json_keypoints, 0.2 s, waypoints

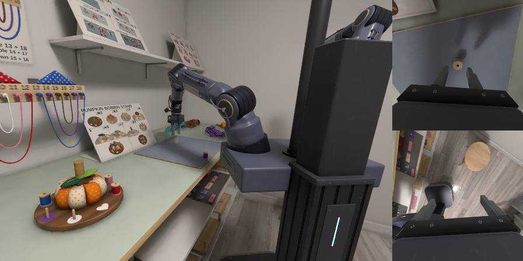R 408 -368 372, 0 0 -100, 0 -100 0, 110. L 599 416 82, 0 0 -100, 69 -73 0, 44. Base. Camera -573 421 378, 97 -12 -23, -11 -99 3
{"right": {"points": [408.2, -367.5, 491.7, 407.9, -302.5, 371.7, 407.9, -432.5, 371.7]}, "left": {"points": [598.8, 416.0, 202.4, 620.5, 392.7, 82.3, 576.6, 439.5, 82.5]}, "base": [0.0, 0.0, 0.000]}

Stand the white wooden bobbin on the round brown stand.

{"right": {"points": [408.1, -367.5, 491.7, 408.0, -302.4, 371.7, 408.0, -432.4, 371.7]}, "left": {"points": [597.8, 416.0, 183.5, 619.5, 392.6, 63.5, 575.5, 439.4, 63.6]}, "base": [0.0, 0.1, 0.000]}
